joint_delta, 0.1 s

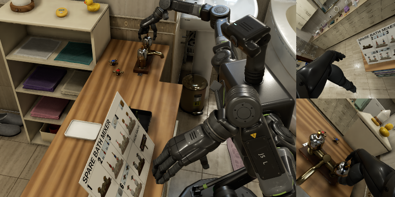R joints 66 110 -67 66 127 -58 -43, 295 -750 917, 0 0 -100, 99 -10 0, 39, tips 15 9 124, 14 84 125, 6 43 70, -10 40 62, -22 40 55. L joints 129 66 -60 93 89 -115 27, 406 392 1215, 0 0 -100, -100 0 0, 96, tips 15 12 123, 21 -106 124, 4 -106 125, -13 -107 122, -28 -104 102. Torso joints 197. Base. Camera 579 870 1838, -14 -76 -64, -99 16 2

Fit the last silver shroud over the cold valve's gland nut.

R500500500501500501500499t500500500i500500500m500500507r500500502l500499501 B500500500
